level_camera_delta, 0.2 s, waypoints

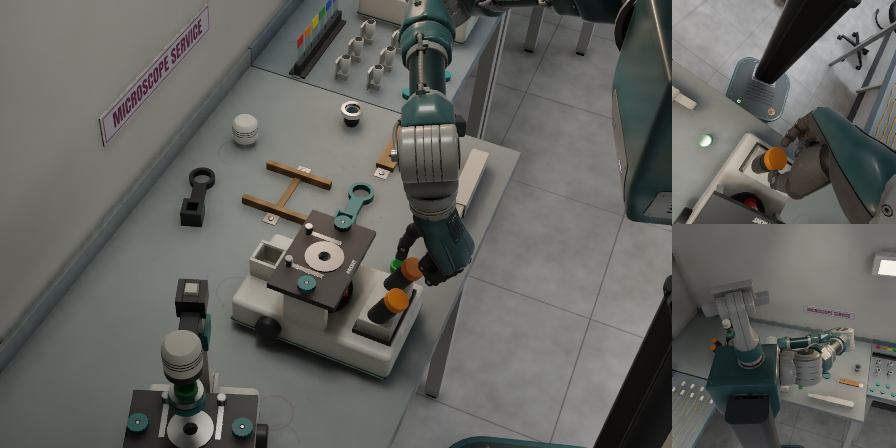R 166 1035 882, -41 90 17, 82 44 -36, 22, tips 15 21 124, 15 72 125, 7 44 69, -10 41 61, -22 40 55. Base. Camera 1186, 4 73 68, 100 -5 0

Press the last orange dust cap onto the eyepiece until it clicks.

R504494499500500500501t500500500i500500500m500499504r500500501l500500501 B500500500
